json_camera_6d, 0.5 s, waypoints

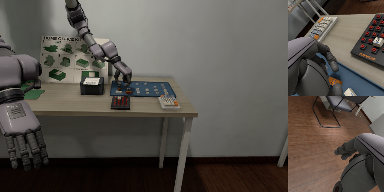R -297 146 568, -6 92 38, 70 31 -64, 96, tips 15 -12 123, 26 105 124, 5 106 125, -16 106 122, -40 102 103. L -118 -55 1210, -8 93 37, -91 -21 35, 12, tips 15 -28 108, 23 -65 110, 5 -44 74, -11 -40 66, -27 -37 60. Base. Camera 460, 6 -92 -38
{"right": {"position": [-0.297, 0.146, 0.568], "rotation": [0.707, -0.224, 0.671, 0.705, 0.308, -0.639], "gripper": 0.096, "thumb": [0.015, -0.012, 0.123], "index": [0.026, 0.105, 0.124], "middle": [0.005, 0.106, 0.125], "ring": [-0.016, 0.106, 0.122], "little": [-0.040, 0.102, 0.103]}, "left": {"position": [-0.118, -0.055, 1.210], "rotation": [-0.398, 0.309, -0.864, -0.914, -0.211, 0.345], "gripper": 0.012, "thumb": [0.015, -0.028, 0.108], "index": [0.023, -0.065, 0.110], "middle": [0.005, -0.044, 0.074], "ring": [-0.011, -0.040, 0.066], "little": [-0.027, -0.037, 0.060]}, "base": [0.000, 0.000, 0.000]}

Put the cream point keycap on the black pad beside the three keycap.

{"right": {"position": [-0.297, 0.146, 0.568], "rotation": [0.707, -0.223, 0.671, 0.705, 0.308, -0.639], "gripper": 0.096, "thumb": [0.015, -0.012, 0.123], "index": [0.026, 0.105, 0.124], "middle": [0.005, 0.106, 0.125], "ring": [-0.016, 0.106, 0.122], "little": [-0.040, 0.102, 0.103]}, "left": {"position": [-0.113, -0.072, 1.252], "rotation": [0.320, 0.373, -0.871, -0.945, 0.064, -0.320], "gripper": 0.011, "thumb": [0.015, -0.028, 0.108], "index": [0.022, -0.064, 0.110], "middle": [0.005, -0.044, 0.074], "ring": [-0.011, -0.040, 0.066], "little": [-0.027, -0.037, 0.060]}, "base": [0.000, 0.000, 0.000]}
